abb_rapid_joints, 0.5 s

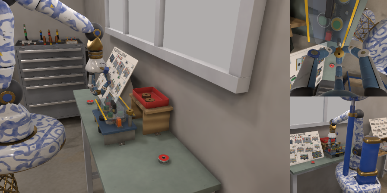R joints -37 2 -5 119 0 59 -155, 350 185 152, 0 1 -100, -99 -13 0, 21, tips 0 -17 146, 17 10 146, -15 10 147. Torso joints 494. Base. Camera 567 -746 502, -1 93 -37, 100 2 2
MoveAbsJ [-37.2,1.7,-4.8,119.4,0.4,58.5,-155.4], vmax, fine, tool0;
g_MoveTo 20.8;
Set_thumb [0.0,-17.4,146.5];
Set_index [17.0,9.9,146.0];
Set_middle [-15.2,10.0,146.6];
Set_torso [493.7];
Set_base [0.0,0.0,0.0];

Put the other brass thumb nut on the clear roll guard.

MoveAbsJ [-36.6,2.1,-4.9,120.9,0.3,56.7,-163.1], vmax, fine, tool0;
g_MoveTo 5.8;
Set_thumb [0.0,-6.8,141.8];
Set_index [3.9,2.9,139.8];
Set_middle [-0.4,0.9,138.7];
